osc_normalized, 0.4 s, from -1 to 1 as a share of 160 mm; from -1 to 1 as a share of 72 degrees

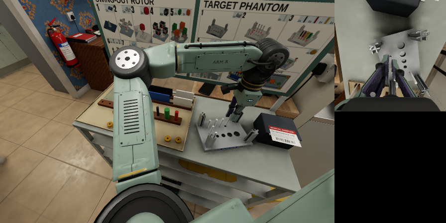R 442 -411 953, 0 0 -100, -86 51 0, 7. Base. Head -23 47. Camera 229 -31 1347, 63 -27 -73, -39 -92 0

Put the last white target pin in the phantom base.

[0.001, 0.002, -0.048, 0.000, 0.000, 0.000, 1.00, 0.000, 0.000, 0.000, 0.000, 0.000]
